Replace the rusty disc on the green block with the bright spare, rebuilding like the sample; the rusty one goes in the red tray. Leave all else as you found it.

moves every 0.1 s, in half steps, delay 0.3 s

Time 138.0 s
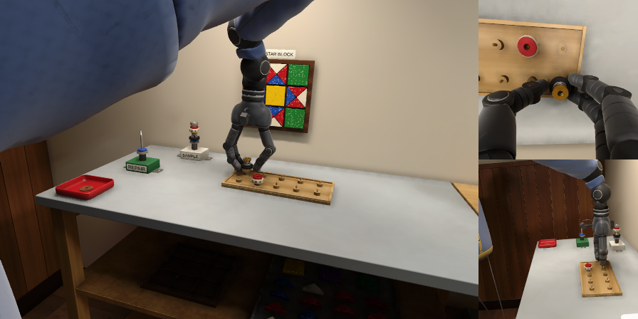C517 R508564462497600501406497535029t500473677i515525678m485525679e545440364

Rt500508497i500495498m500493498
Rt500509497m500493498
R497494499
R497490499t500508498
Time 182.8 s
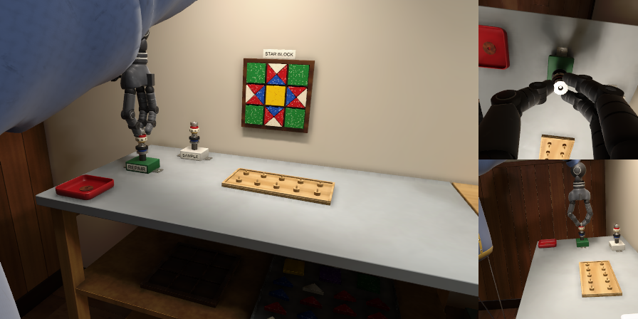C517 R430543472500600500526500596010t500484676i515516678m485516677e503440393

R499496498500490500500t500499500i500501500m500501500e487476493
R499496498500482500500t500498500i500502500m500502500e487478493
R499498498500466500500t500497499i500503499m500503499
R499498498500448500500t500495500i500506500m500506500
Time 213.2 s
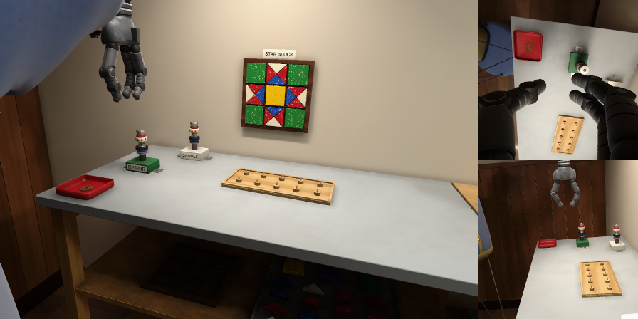C517 R426516455500600500525500597040t500468676i515531678m485530678e500411374

hold
hold
hold
hold
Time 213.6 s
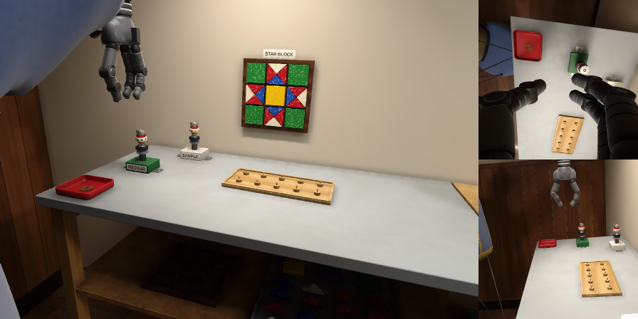C517 R426516455500600500525500597040t500468676i515531678m485530678e500411374

done
